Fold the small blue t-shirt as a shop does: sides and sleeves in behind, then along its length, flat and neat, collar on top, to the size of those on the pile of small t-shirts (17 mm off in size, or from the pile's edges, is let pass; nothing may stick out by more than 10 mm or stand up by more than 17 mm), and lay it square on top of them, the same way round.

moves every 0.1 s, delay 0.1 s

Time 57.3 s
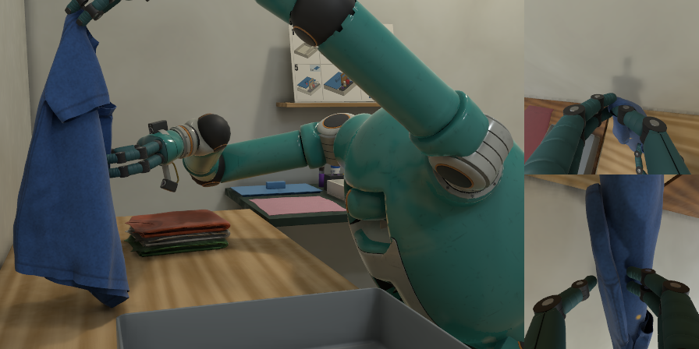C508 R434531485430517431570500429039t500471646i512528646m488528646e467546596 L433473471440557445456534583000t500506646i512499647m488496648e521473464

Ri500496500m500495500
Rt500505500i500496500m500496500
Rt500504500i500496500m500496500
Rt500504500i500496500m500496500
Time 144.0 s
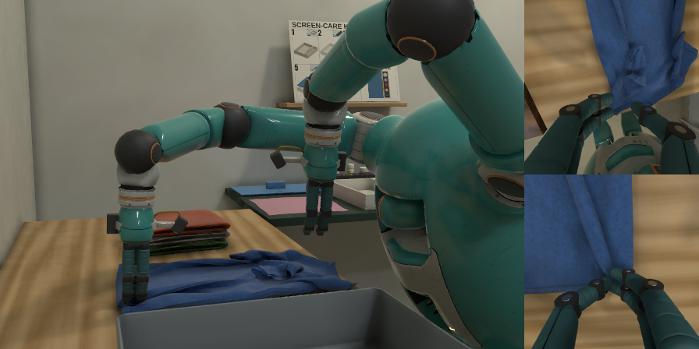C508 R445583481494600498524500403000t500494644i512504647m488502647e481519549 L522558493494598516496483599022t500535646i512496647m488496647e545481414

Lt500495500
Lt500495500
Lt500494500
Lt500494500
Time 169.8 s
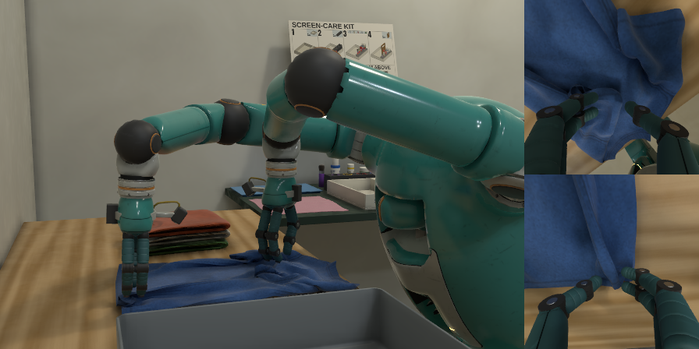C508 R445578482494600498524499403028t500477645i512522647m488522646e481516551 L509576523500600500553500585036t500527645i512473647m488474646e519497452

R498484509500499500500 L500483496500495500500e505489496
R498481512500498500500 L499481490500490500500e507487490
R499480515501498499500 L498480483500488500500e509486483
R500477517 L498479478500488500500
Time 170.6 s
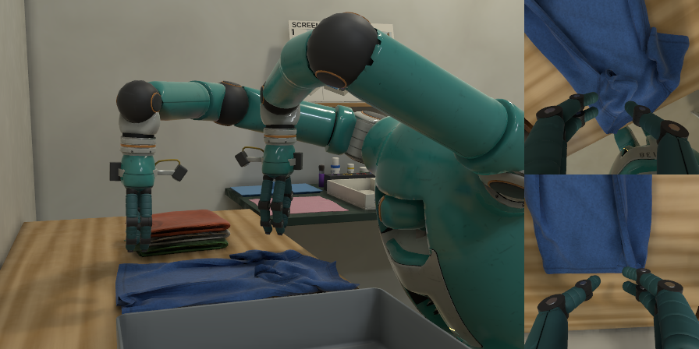C508 R445561496495600498528499404030t500476646i512523647m488523647e481506565 L507559509499600500529500596036t500527645i512473647m488474646e528487436

R505483523501499499500 L492482469500488499500
R507486522501499499500 L490485471500489500500t500499500
R511489522501499498500 L488487472499489500500t500495499i500504500m500503500e513494483
R514491523e504491525 L486488472499490500500t500499500i500501500m500500501
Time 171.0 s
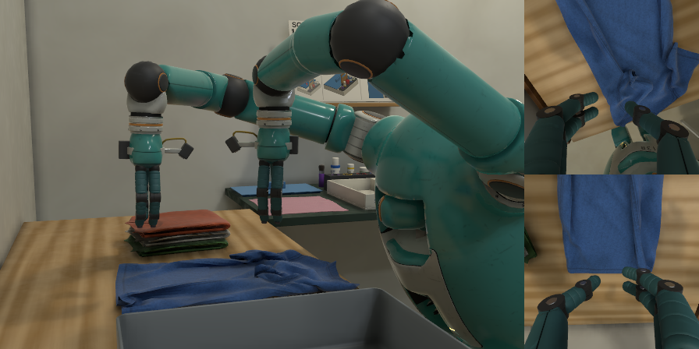C508 R447554505496600499530500405030t500476646i512523647m488523647e481503574 L504552496500600501512499599036t500527645i512474647m488474646e534485426

R519492526e506489530 L483488471499490500500t500494499i500505499m500504499
R524492528500500499500 L479489470500490500500t500501500i500500501m500501500
R528493527 L476490471500490500500i500499500
R530495525501500498500 L475492473500490500500i500499500
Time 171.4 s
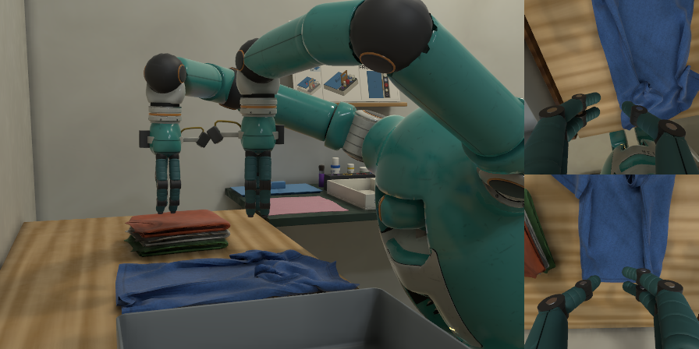C508 R456551516498600499530500405030t500476646i512523647m488523647e484499589 L496547483500600500497500600030t500523645i512476647m488476646e537485421

R532496522 L473495478499490500500
R532498518501500498500i500501500 L472497483499491500500t500499500i500501500
R532500513 L471499488499494501500t500496499i500503499m500503499
R532501510e508494514 L471500491499496502500t500500501i500501500m500501500
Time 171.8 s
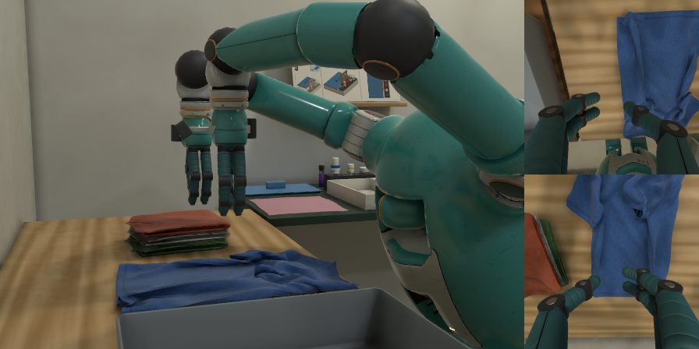C508 R470550525499600500530500405030t500476646i512523647m488523647e488498598 L484545475500600500483500599031t500525645i512476646m488476646e535487421

R533501508 L470500492499497503500e492502511
R534501507 L470500493499497503500
R535502505500500500500 L469499495499497503500
R536504502 L468501497499497503500
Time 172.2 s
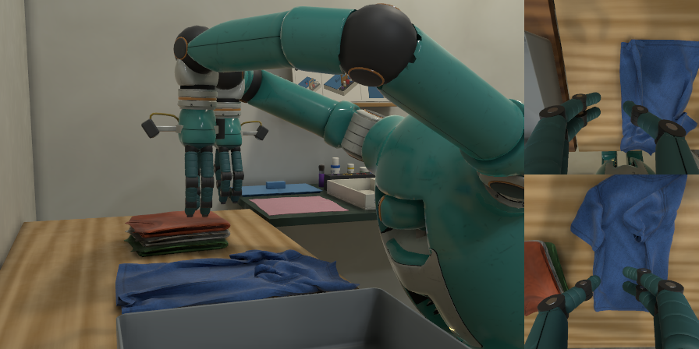C508 R485550528500600500530500405030t500476646i512524647m488523647e491496603 L471545471497600499478501598031t500525646i512477646m488477646e531489427

R537505500 L466500500499498503500
R533505498 L469500501500498502500
R519503499 L482500502
hold
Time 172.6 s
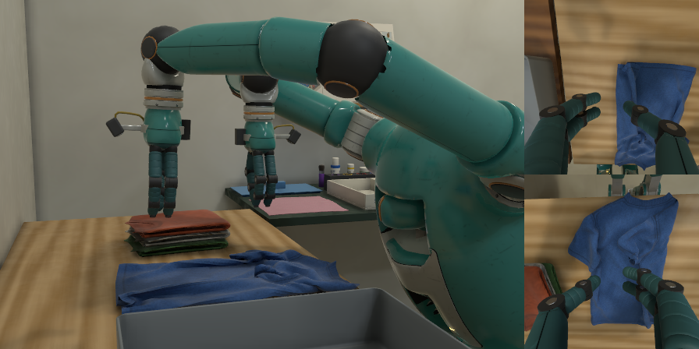C508 R499552528499600500530500405030t500476646i512524647m488523647e491495602 L458545471494600498475500597031t500525646i512477646m488477646e525492435

L500500500499500501500
hold
hold
B500499500
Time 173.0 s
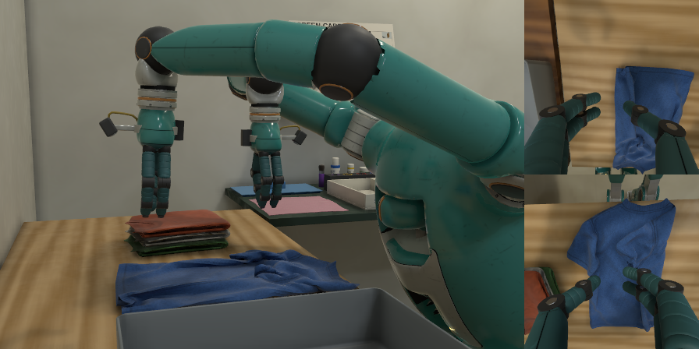C508 R500552528500600500530500405030t500476646i512524647m488523647e491495602 L457545471494600497475501597031t500525646i512477646m488477646e525492435

B500495500
B499489500
B499482500
B499475499
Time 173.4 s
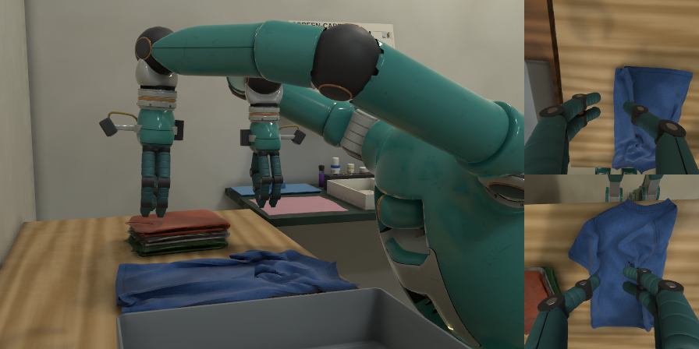C508 R499552530500600500530500405030t500476646i512524647m488523647e490495606 L457545474494600498475501597031t500525646i512477646m488477646e524492439

B499470499
B499467499
B499466499
B499466499
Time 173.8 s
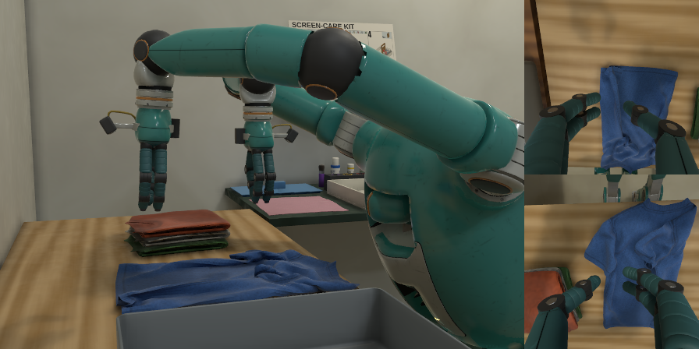C508 R495552544500600500530500405030t500476646i512524647m488523647e486495620 L453545487494600498475501597031t500525646i512477646m488477646e520492453

B499468499
B499472500
B499477500
B499482500
